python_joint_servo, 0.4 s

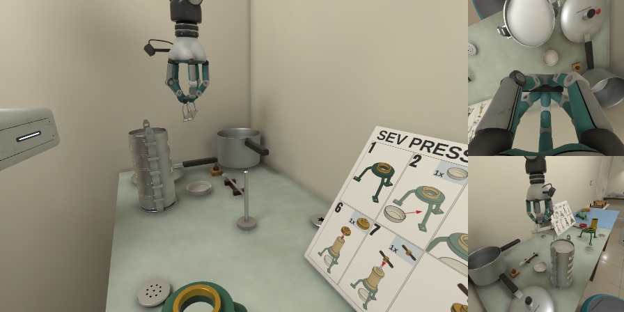R joints -48 22 98 4 61 10, 410 407 308, -5 2 -100, 81 59 -3, 14, tips 0 -20 146, 18 -7 145, 6 14 144, -6 7 140, -16 -2 144. Torso joints 774. Base. Camera 505 -295 373, 3 94 -33, 100 -4 -2
arm.servo_j([-0.833, 0.391, 1.713, 0.062, 1.057, 0.175])
arm.gripper.move(0.014)
arm.move_thumb(0.000, -0.020, 0.146)
arm.move_index(0.018, -0.007, 0.145)
arm.move_middle(0.006, 0.014, 0.144)
arm.move_ring(-0.006, 0.007, 0.140)
arm.move_little(-0.016, -0.002, 0.144)
torso.move(0.774)
base.move(0.000, 0.000, 0.000)

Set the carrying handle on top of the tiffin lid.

arm.servo_j([-0.934, 0.265, 1.876, 0.063, 1.056, 0.009])
arm.gripper.move(0.000)
arm.move_thumb(-0.001, -0.010, 0.140)
arm.move_index(0.007, 0.004, 0.137)
arm.move_middle(0.012, 0.003, 0.140)
arm.move_ring(-0.005, 0.006, 0.139)
arm.move_little(-0.007, -0.012, 0.141)
